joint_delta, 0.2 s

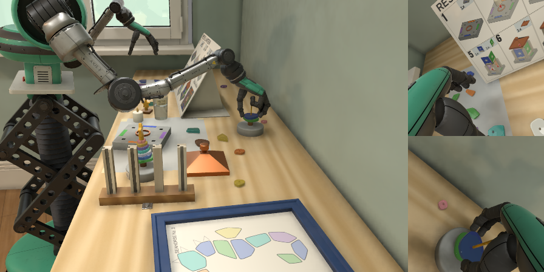R joints 37 22 -9 82 13 -75 18, 624 -320 867, -1 0 -100, 97 -23 -1, 45, tips 15 16 124, 24 77 125, 6 76 125, -10 41 59, -21 41 53. L joints 7 40 10 144 40 -105 27, 377 268 990, -5 0 -100, -100 0 5, 96, tips 15 12 123, 21 -106 124, 4 -106 125, -13 -107 122, -28 -104 102. Torso joints 272. Base. Camera 80 -1322 1268, 32 86 -40, 94 -35 0

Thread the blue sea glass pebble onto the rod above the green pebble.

R502500500498501497499485t501506499i499498500m500498499r500500500l501500501 L502500498499500500501500 B500500500
